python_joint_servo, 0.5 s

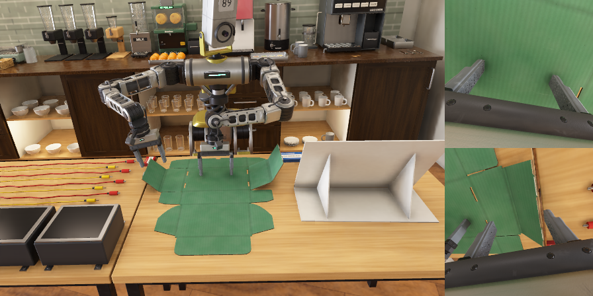R joints 82 54 -83 92 -86 82 -142, 480 -251 86, 1 20 -98, -2 -98 -20, 80. L joints 72 12 -86 89 61 -87 75, 459 -11 16, 21 0 -98, -2 -100 0, 109. Torso joints 363. Base. Camera 1588 48 702, -89 -2 -46, 0 100 -4
right.servo_j([1.424, 0.948, -1.455, 1.603, -1.497, 1.438, -2.483])
right.gripper.move(0.080)
left.servo_j([1.252, 0.209, -1.495, 1.550, 1.061, -1.520, 1.313])
left.gripper.move(0.109)
torso.move(0.363)
base.move(0.000, 0.000, 0.000)

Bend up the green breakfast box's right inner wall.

right.servo_j([1.417, 0.908, -1.494, 1.594, -1.498, 1.390, -2.457])
right.gripper.move(0.078)
left.servo_j([1.235, 0.199, -1.509, 1.528, 1.051, -1.498, 1.309])
left.gripper.move(0.110)
torso.move(0.361)
